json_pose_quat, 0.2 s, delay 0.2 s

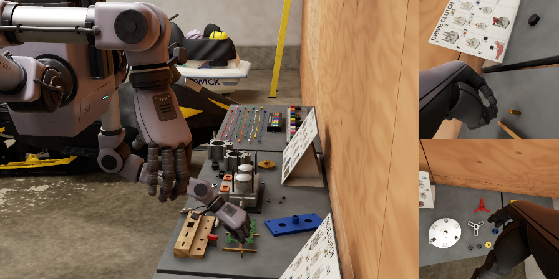R 377 -456 1452, -40 23 -89, 71 -54 -46, 96, tips 15 -12 123, 26 105 124, 5 106 125, -16 106 122, -40 102 103. L 439 276 873, 37 21 -91, -77 62 -17, 0, tips 16 -39 121, 21 -51 121, 5 -44 72, -11 -40 64, -27 -38 57. Base. Camera 590 -1155 1753, -17 93 -33, 99 17 -2
{"right": {"position": [0.377, -0.456, 1.452], "rotation": [0.199, -0.867, -0.438, 0.129], "gripper": 0.096, "thumb": [0.015, -0.012, 0.123], "index": [0.026, 0.105, 0.124], "middle": [0.005, 0.106, 0.125], "ring": [-0.016, 0.106, 0.122], "little": [-0.040, 0.102, 0.103]}, "left": {"position": [0.439, 0.276, 0.873], "rotation": [0.215, -0.435, 0.874, 0.012], "gripper": 0.000, "thumb": [0.016, -0.039, 0.121], "index": [0.021, -0.051, 0.121], "middle": [0.005, -0.044, 0.072], "ring": [-0.011, -0.040, 0.064], "little": [-0.027, -0.038, 0.057]}, "base": [0.000, 0.000, 0.000]}

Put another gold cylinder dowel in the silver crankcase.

{"left": {"position": [0.439, 0.278, 0.857], "rotation": [0.216, -0.435, 0.874, 0.016], "gripper": 0.010, "thumb": [0.015, -0.029, 0.124], "index": [0.022, -0.064, 0.126], "middle": [0.005, -0.043, 0.074], "ring": [-0.011, -0.040, 0.066], "little": [-0.027, -0.038, 0.060]}}
